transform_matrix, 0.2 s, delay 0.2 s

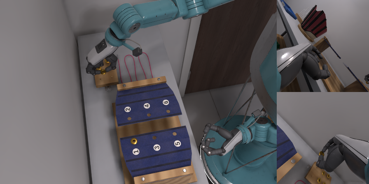R 635 -234 918, 0 0 -100, 100 5 0, 7, tips 18 31 107, 18 61 109, 6 45 65. L 373 37 822, 83 -54 10, -54 -84 0, 15, tips 18 -26 107, 17 -68 107, 6 -43 75. Base. Camera 636 326 1674, -11 -51 -85, -97 25 -3
right matrix: -0.051 0.999 0.003 0.635 0.999 0.051 -0.004 -0.234 -0.004 0.003 -1.000 0.918; gripper: 0.007; thumb: 0.018 0.031 0.107; index: 0.018 0.061 0.109; middle: 0.006 0.045 0.065
left matrix: -0.088 -0.545 0.834 0.373 0.056 -0.838 -0.542 0.037 0.995 -0.001 0.105 0.822; gripper: 0.015; thumb: 0.018 -0.026 0.107; index: 0.017 -0.068 0.107; middle: 0.006 -0.043 0.075
base: 0.000 0.000 0.000

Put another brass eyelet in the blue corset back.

right matrix: -0.063 0.998 0.000 0.608 0.998 0.063 -0.003 -0.134 -0.003 0.000 -1.000 0.919; gripper: 0.000; thumb: 0.017 0.033 0.105; index: 0.019 0.056 0.107
left thumb: 0.018 -0.026 0.106; middle: 0.006 -0.044 0.075
